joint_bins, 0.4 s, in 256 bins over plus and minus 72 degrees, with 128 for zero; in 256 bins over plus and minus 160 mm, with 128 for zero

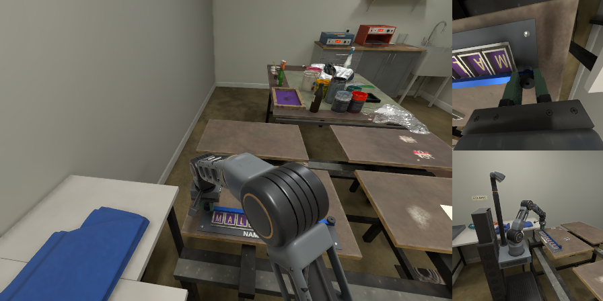R joints -39 33 92 0 55 36, 446 312 45, 0 0 -100, -5 100 0, 24. Torso joints 386. Base. Head 9 37. Camera 26 179 628, 78 12 -61, 15 -99 0

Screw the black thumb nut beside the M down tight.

128 128 128 128 128 213 49 128 128 128 128 128 128
